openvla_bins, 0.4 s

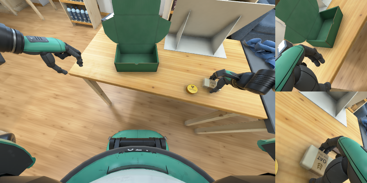R 413 -36 507, 0 44 90, 37 -84 41, 67, tips 15 5 125, 24 88 126, 6 87 125, -10 40 67, -21 39 59. L -263 -98 367, 0 43 90, -71 64 -30, 47, tips 14 -16 124, 24 -78 125, 7 -77 125, -10 -40 66, -21 -39 59. Base. Head 0 50. Camera 456, 0 -44 -90

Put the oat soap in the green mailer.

128 128 128 128 128 128 150 128 131 128 128 125 128 128 124 128 128 128 128 128 128 128 128 128 128 128 128 128 124 128 128 128 128 128 128 128 128 128 128 128 128 128 128 128 128 128 128 128 128
